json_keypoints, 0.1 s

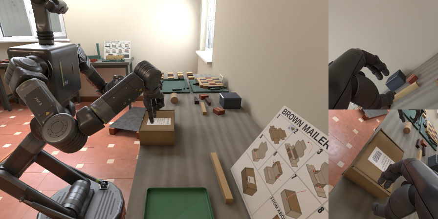R 483 -197 951, 7 -3 -100, 1 100 -3, 36, tips 15 21 124, 23 72 126, 6 72 125, -10 40 66, -22 39 59. L 494 165 949, 76 9 -65, -65 4 -76, 30, tips 15 -24 124, 24 -69 125, 6 -69 125, -10 -40 66, -21 -39 60. Base. Camera 541 -955 1304, -1 92 -39, 100 0 -2
{"right": {"points": [473.7, -193.7, 1070.7, 482.2, -225.5, 951.9, 482.9, -169.5, 950.2], "thumb": [14.9, 21.0, 124.5], "index": [23.4, 72.3, 125.5], "middle": [6.2, 71.9, 124.9], "ring": [-10.4, 40.0, 65.9], "little": [-21.5, 39.2, 59.4]}, "left": {"points": [402.8, 154.6, 1026.7, 477.2, 166.6, 930.0, 510.0, 164.4, 968.1], "thumb": [15.4, -23.9, 124.0], "index": [24.0, -69.2, 125.4], "middle": [6.4, -69.3, 125.1], "ring": [-9.9, -40.3, 65.9], "little": [-21.0, -39.3, 59.7]}, "base": [0.0, 0.0, 0.000]}

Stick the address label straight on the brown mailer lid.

{"right": {"points": [477.8, -243.0, 1081.6, 486.0, -275.2, 962.9, 486.8, -219.1, 961.0], "thumb": [14.8, 21.1, 124.4], "index": [23.4, 72.3, 125.6], "middle": [6.2, 72.1, 124.9], "ring": [-10.5, 40.0, 66.0], "little": [-21.2, 38.5, 59.3]}, "left": {"points": [402.8, 154.4, 1026.6, 477.0, 166.6, 929.8, 510.2, 164.3, 968.2], "thumb": [15.3, -24.1, 124.0], "index": [23.9, -68.5, 125.3], "middle": [6.3, -69.3, 125.0], "ring": [-10.0, -40.2, 65.4], "little": [-20.7, -39.3, 59.7]}}
